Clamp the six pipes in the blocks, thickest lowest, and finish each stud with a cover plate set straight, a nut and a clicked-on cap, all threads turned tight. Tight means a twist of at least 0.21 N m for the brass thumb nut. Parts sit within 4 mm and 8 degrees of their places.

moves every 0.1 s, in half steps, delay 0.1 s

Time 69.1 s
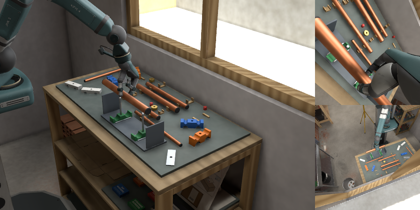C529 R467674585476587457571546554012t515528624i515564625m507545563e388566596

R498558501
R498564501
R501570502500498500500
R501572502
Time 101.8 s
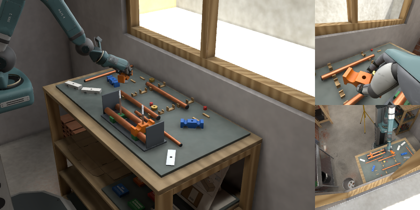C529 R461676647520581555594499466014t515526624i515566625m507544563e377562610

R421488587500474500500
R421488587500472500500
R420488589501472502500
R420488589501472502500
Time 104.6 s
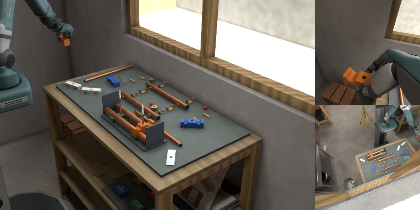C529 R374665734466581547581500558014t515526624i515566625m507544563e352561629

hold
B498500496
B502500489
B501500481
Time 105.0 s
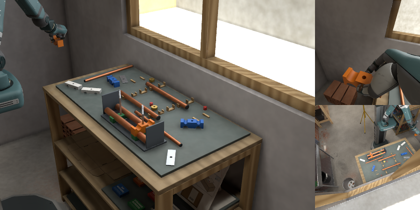C529 R369664730466581548581499558014t515526624i515566625m507544563e347562626

B500500474
R502498499 B500500468
B500500461
B500500455
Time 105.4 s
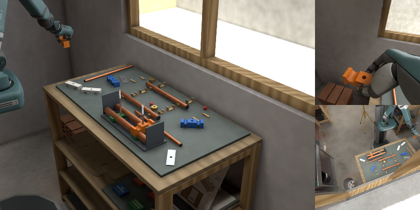C529 R379664726470581550585499552014t515526624i515566625m507544563e350561624

R502500499 B500500450
B500500444
B500500439
B500500434
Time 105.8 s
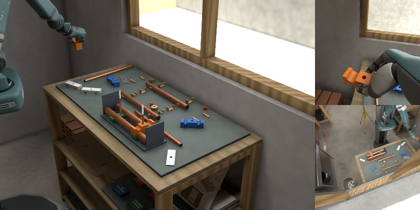C529 R399664717477581554592499539014t515526624i515566625m507544563e355561620

B500500430
R502500499 B500500426
B500500421
B500500419
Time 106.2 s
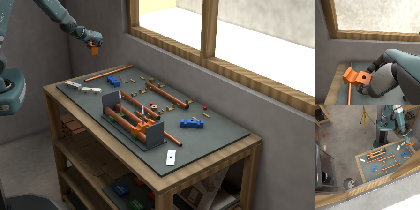C529 R424664699489581558598499520014t515526624i515566625m507544563e362562613

B500500417
B500500415
B500500413
B500500413
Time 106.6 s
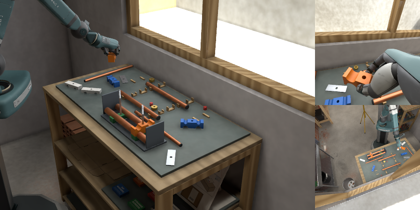C529 R449664672503581559600499495014t515526624i515566625m507544563e367562604

B500500413
B500500413
B500500414
B500500416
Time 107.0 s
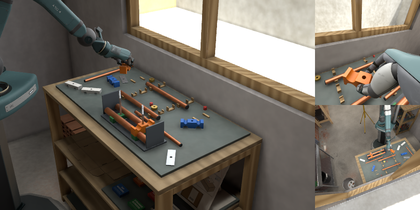C529 R467664638518581556595499470014t515526624i515566625m507544563e371562592

B500500418
B500500421
B500500424
B500500428
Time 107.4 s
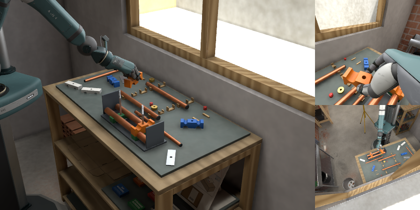C529 R475664602531581550585499448014t515526624i515566625m507544563e371562581

B500500432
B500500437
B500500443
B500500448
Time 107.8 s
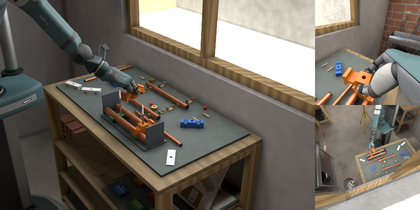C529 R475664571540581543573499432014t515526624i515566625m507544563e369562572

B500500453
B500500459
R498498501 B500500466
B500500473
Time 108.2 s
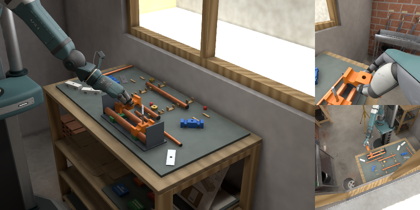C529 R472664550546581537563499422014t515526624i515566625m507544563e367562566

B500500479
R500500500 B500500486
R501500502 B500500493
B496500499
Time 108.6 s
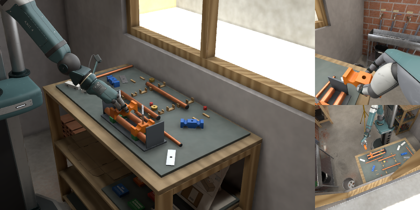C529 R469664541548581534558500418014t515526624i515566625m507544563e365561564

B488500501
B476500502
B464500503
B454500504
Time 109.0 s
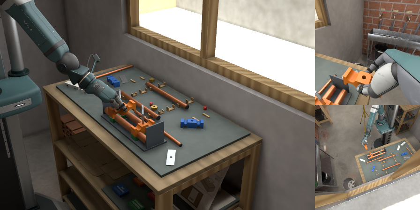C529 R466665545548581534558500418014t515526624i515566625m507544563e363561567

B446499504
B440499504
B435500503
B432500503
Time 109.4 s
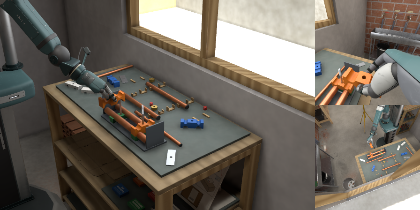C529 R454664565548581534559500419014t515526624i515566625m507544563e350561586

B431499505
B433499505
B438500503
B444500502
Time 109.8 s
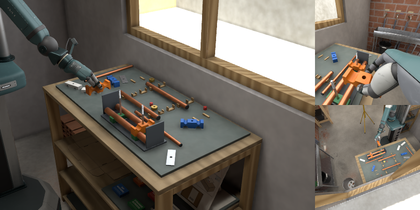C529 R438664591547581535560499420014t515526624i515566625m507544563e334561610

B452500503
B461500503
B471500502
B483500501
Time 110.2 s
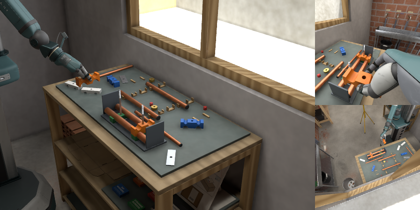C529 R426664609547581535560499420014t515526624i515566625m507544563e322561627

hold
hold
R528504492 B500500500
R555504489
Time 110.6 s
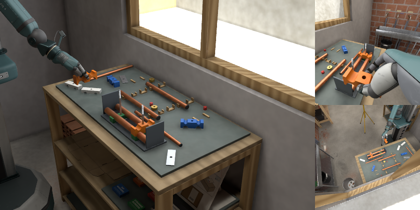C529 R424664612547581535560500420014t515526624i515566625m507544563e319561631

R582508484
R602510478
R608512477500500500500
R603510477
